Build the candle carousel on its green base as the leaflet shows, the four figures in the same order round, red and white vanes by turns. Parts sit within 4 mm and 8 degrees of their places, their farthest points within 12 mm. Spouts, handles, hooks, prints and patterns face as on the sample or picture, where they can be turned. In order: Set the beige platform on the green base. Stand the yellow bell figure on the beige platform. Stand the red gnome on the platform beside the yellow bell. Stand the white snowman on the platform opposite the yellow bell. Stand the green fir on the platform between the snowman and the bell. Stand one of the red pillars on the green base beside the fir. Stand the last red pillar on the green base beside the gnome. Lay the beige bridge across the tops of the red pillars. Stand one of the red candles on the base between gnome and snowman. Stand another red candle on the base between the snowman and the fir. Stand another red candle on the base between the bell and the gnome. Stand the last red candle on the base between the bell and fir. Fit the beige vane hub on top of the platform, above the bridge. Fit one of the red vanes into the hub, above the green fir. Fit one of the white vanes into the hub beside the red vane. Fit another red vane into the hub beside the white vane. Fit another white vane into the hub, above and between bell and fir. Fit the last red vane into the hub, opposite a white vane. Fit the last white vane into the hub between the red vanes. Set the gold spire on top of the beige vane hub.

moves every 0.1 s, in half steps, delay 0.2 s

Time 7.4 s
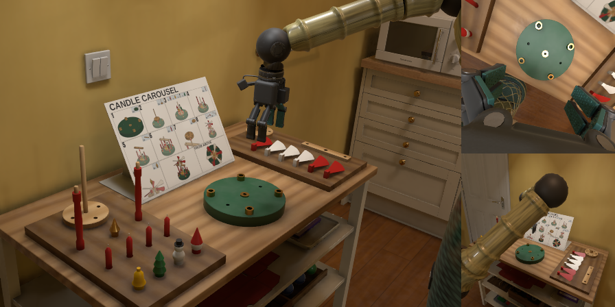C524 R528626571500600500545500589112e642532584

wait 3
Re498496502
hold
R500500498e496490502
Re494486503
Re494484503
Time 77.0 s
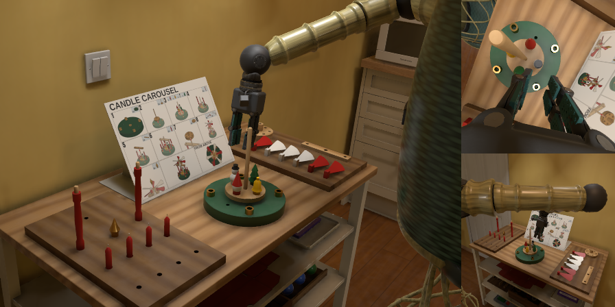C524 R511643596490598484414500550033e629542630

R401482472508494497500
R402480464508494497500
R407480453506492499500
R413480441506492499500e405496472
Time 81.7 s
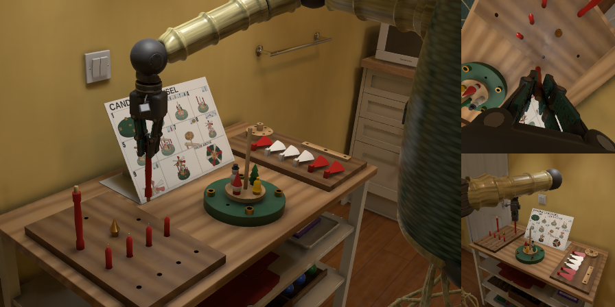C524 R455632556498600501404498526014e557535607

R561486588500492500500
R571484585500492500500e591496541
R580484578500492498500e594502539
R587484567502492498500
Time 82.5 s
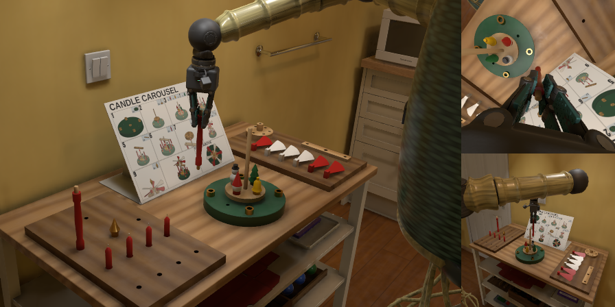C524 R487626592498600501401498514014e597531625

R607486519500492498500
R608488513500492498500e617514508
R607496507500492498500e615520502
R598514498500494498500
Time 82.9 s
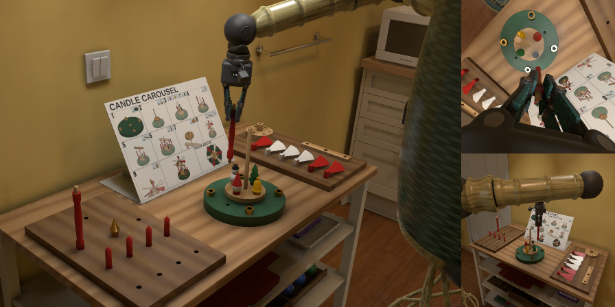C524 R510622598498600500400498508014e622531629

R577536490500494498500
R534554482500494498500
R498564478500494498500
R486552483
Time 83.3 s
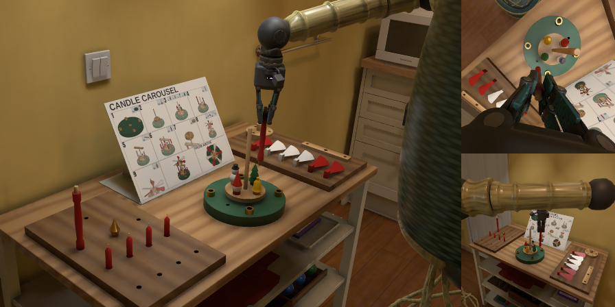C524 R531625598498600500400498503014e643536629

R495534492502498500500
R502516498
R502506500500500502500
hold
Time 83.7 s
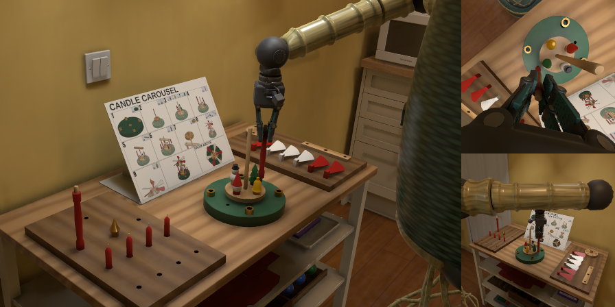C524 R530637595500600500400500500014e638537629

R496502498
R498500496
hold
hold
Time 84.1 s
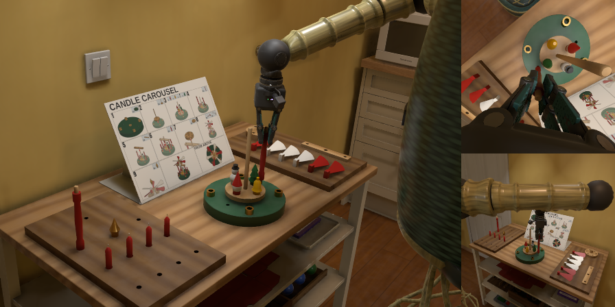C524 R531638595499600500400499500014e638538629

R502498500
hold
hold
R500504500
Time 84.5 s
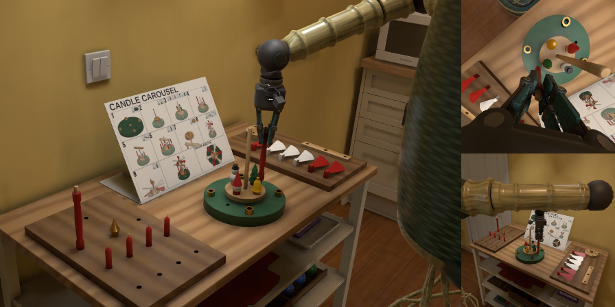C524 R531638595499600500400499500014e638538629

R502510500
R502512500
R502512498
R500512498
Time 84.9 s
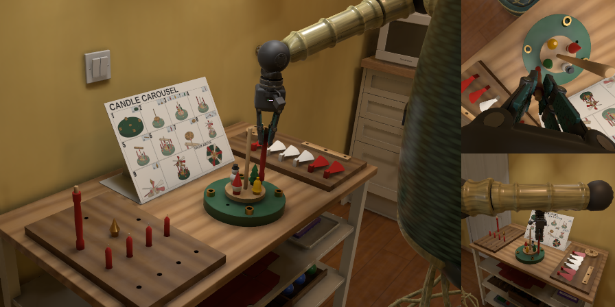C524 R531639595499600500400499500014e638538629

R500512498
hold
hold
hold
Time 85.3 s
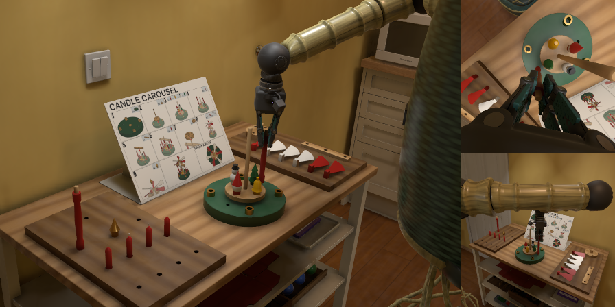C524 R531640595499600501400499500014e637538630

R502504500
R502494500
R500490498
R500488498
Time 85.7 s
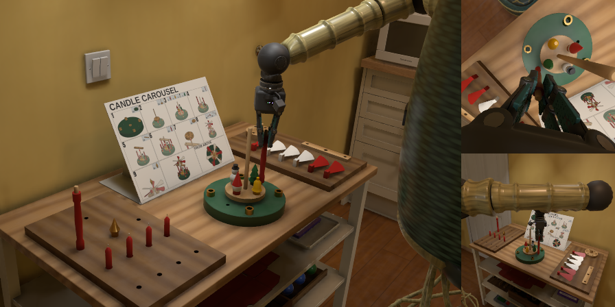C524 R531640595499600501400499500014e638538630

R500492498
R500494498
hold
hold
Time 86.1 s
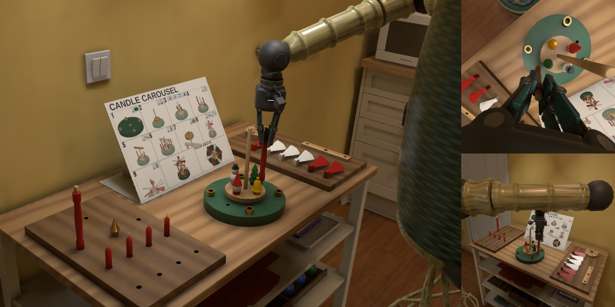C524 R531638595499600500400499500014e638538629

hold
R500504498
R498508496
R498512496
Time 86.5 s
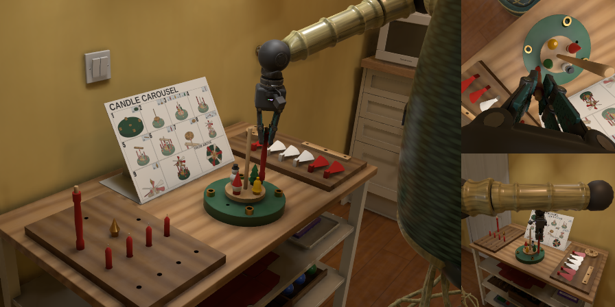C524 R531638595499600500400499500014e638538629

R500512498
R500510498
R500508498
hold
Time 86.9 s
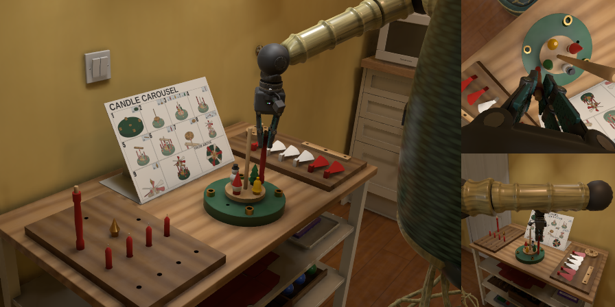C524 R531641595499600500400499500014e637538630

R500506500
hold
hold
R502516498e498512500
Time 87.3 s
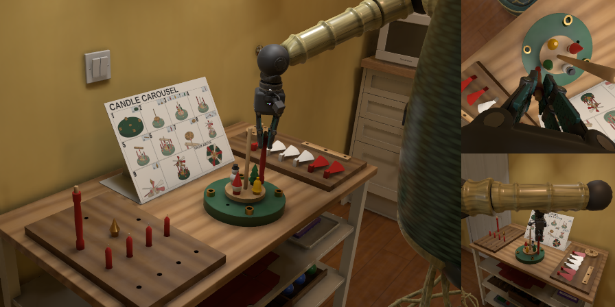C524 R531641595499600500400499500014e637538630

R500526498
R500530500
R500532500
R500528500
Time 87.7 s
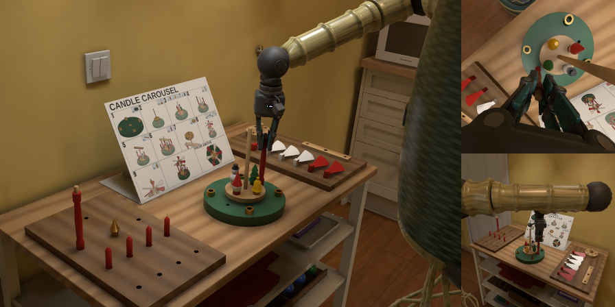C524 R531643595499600501400499500014e637539630

R502520500
R502512500
R502504500
R502502500
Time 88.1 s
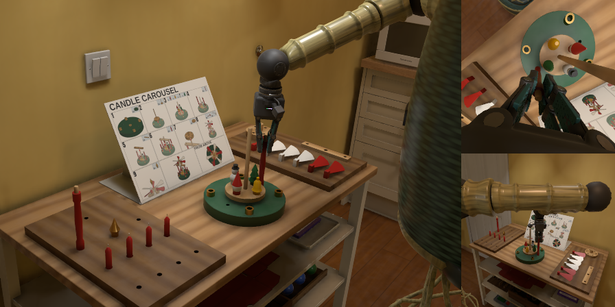C524 R531644595499600501400499500014e636540630

R502500500
hold
hold
R500500498500500498518
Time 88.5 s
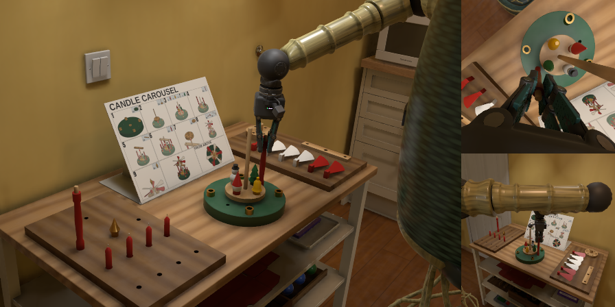C524 R531644595498600500400498500014e637540630

hold
hold
hold
hold
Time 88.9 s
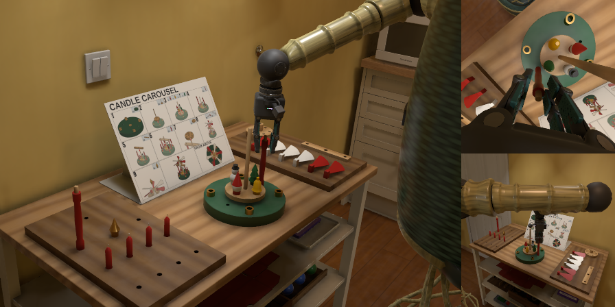C524 R531644595499600500400499500032e636540630

hold
R500500500
R500498500500500500506
R500484498
R500464498
R498436498500496500500
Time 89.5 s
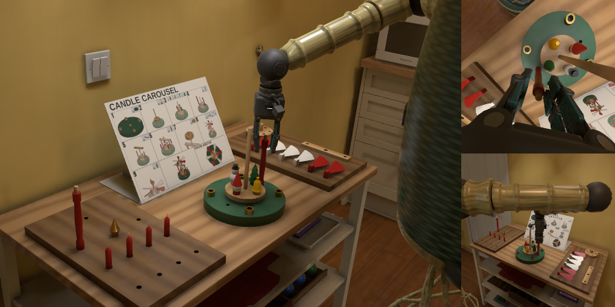C524 R531644595499600500400499500038e636540630

R495412494500490500500
R482402486500484500500
R467408473500478500500
R445428457502476498500e442474502
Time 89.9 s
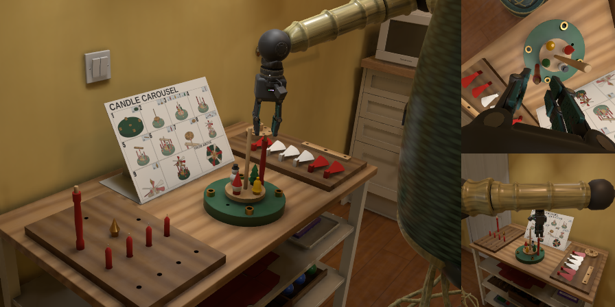C524 R530629595498600500400498495038e640536629

R428450445502476498500
R419474436500476498500
R415490434500476500500
R415502434500476502500
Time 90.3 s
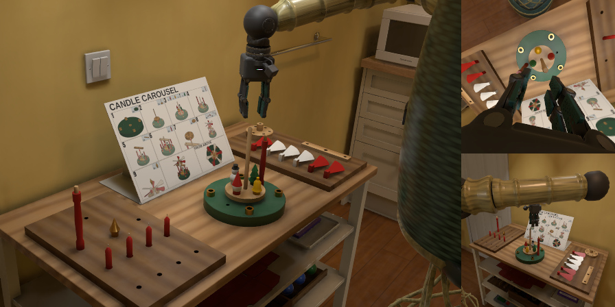C524 R517615585499600501403499477038e629530629

R417508432498476502500e394496483
R417512434500476500500e393504479
R415516434500476500500e393500473
R413514433500476502500e394496467
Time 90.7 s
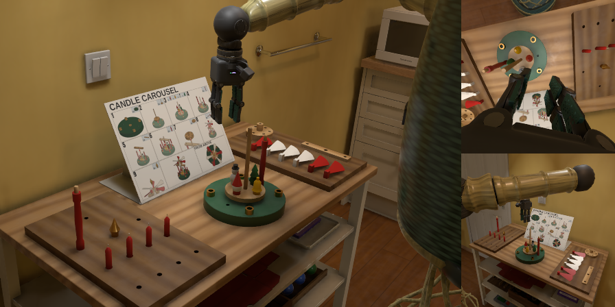C524 R499615571499600500409500460038e604526626

R417514432500476502500e400502464
R417512434500476502500e399506458
R417514436500476500500e407508457
R417514436500474502500
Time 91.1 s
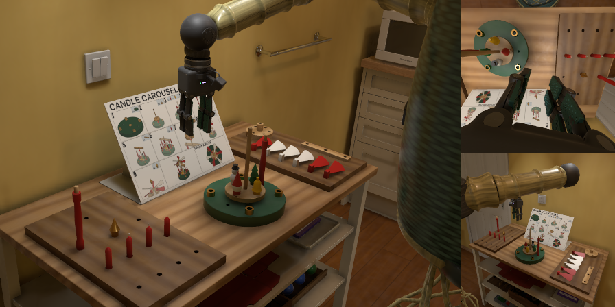C524 R480618556500600500418500443038e580526619

R417514436500476502500
R417512436498476502500
R417514434498476502500
R415512434500476502500
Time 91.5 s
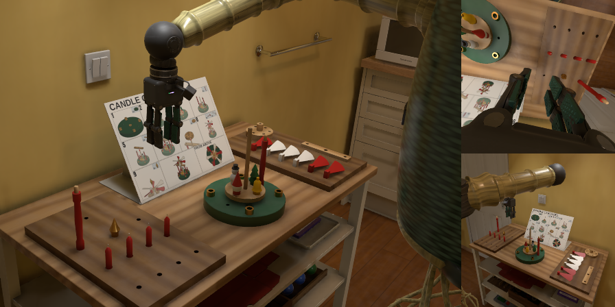C524 R461621542500600500430500429038e559528608

R417514436500476502500e423520436
R417514436500476502500e427526433
R417516436500476502500e428530429
R417518438500476502500
